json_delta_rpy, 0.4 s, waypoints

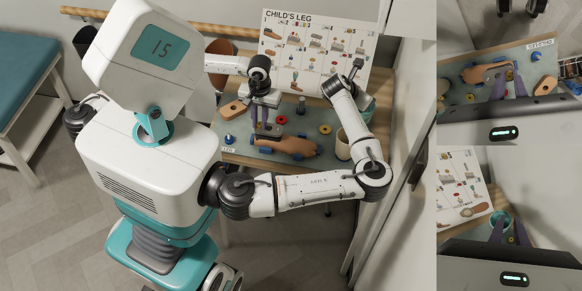R 644 -375 205, 67 -24 -70, -34 -94 0, 26. L 459 -86 117, 0 0 -100, -17 99 0, 20. Base. Camera -400 -527 1285, 49 35 -80, 51 -86 -7

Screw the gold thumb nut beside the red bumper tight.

{"left": {"rotation": {"roll": 0.0, "pitch": 0.0, "yaw": -7.1}, "grip": 0.11}}
